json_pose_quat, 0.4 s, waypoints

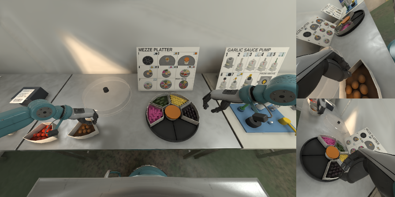R 400 -291 173, 0 0 -100, 73 68 0, 16, tips 15 31 124, 23 62 126, 7 62 125. L 385 311 51, -3 5 -100, -57 82 6, 0, tips 16 -40 124, 23 -53 125, 8 -52 125. Base. Head 0 52. Camera 148 0 566, 62 0 -78, 0 -100 0
{"right": {"position": [0.400, -0.291, 0.173], "rotation": [0.000, 0.401, 0.916, -0.002], "gripper": 0.016, "thumb": [0.015, 0.031, 0.124], "index": [0.023, 0.062, 0.126], "middle": [0.007, 0.062, 0.125]}, "left": {"position": [0.385, 0.311, 0.051], "rotation": [0.007, 0.296, -0.955, -0.028], "gripper": 0.000, "thumb": [0.016, -0.040, 0.124], "index": [0.023, -0.053, 0.125], "middle": [0.008, -0.052, 0.125]}, "base": [0.000, 0.000, 0.000], "head": [0.000, 0.901]}

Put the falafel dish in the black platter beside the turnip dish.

{"right": {"position": [0.400, -0.292, 0.173]}, "left": {"position": [0.385, 0.310, 0.111], "thumb": [0.017, -0.060, 0.116], "index": [0.021, -0.045, 0.122], "middle": [0.006, -0.042, 0.121]}, "head": [0.001, 0.901]}
